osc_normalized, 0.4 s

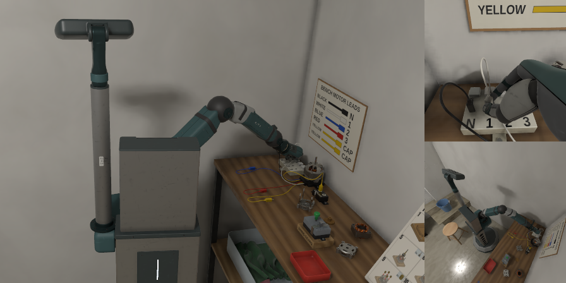R 458 -639 52, 64 -11 -76, -22 -98 -3, 1, tips 16 36 123, 16 58 125, 7 45 63. Base. Camera -1341 75 943, 90 -17 -40, -15 -99 7

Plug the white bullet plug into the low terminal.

[0.000, 0.002, -0.033, 0.000, 0.000, 0.000, 1.00, 0.004, 0.057, -0.018, 0.013, -0.053, -0.023, 0.000, 0.000, 0.000, 0.000, 0.000, 0.000]
